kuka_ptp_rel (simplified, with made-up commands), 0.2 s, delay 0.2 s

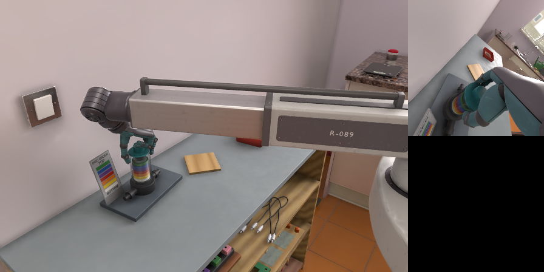R joints -5 89 287 -32 -108 117, 777 -40 1002, 0 0 -100, -46 -89 0, 62, tips 15 9 123, 25 86 123, 6 85 123, -8 28 66, -16 31 57. Torso joints 713. Base. Camera 328 713 1535, 27 -83 -48, -95 -31 -1

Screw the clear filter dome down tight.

PTP_REL {A1 -0.08, A2 0.00, A3 -0.3, A4 -0.22, A5 0.02, A6 -0.13}
GRIP(72.6)
SET_thumb({thumb_x 0.0, thumb_y -1.4, thumb_z -0.5})
SET_index({index_x -0.6, index_y 5.3, index_z -1.3})
SET_middle({middle_x 0.0, middle_y 5.7, middle_z -0.1})
SET_ring({ring_x 0.0, ring_y 0.9, ring_z 6.5})
SET_little({little_x -1.5, little_y -0.1, little_z 4.4})
